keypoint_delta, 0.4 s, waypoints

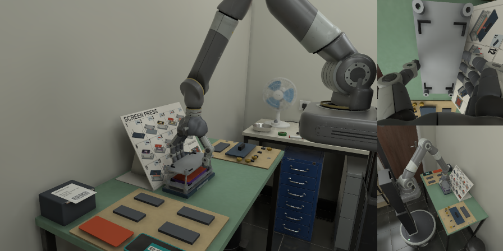R 19 382 979, -1 100 1, -87 -2 49, 93, tips 0 -59 176, 30 57 178, 0 57 178, -30 57 178. Base. Camera 481, 0 24 97, 100 -2 0

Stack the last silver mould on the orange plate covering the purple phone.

R501503500486500507512499494t500518499i500489500m500490500r500490500
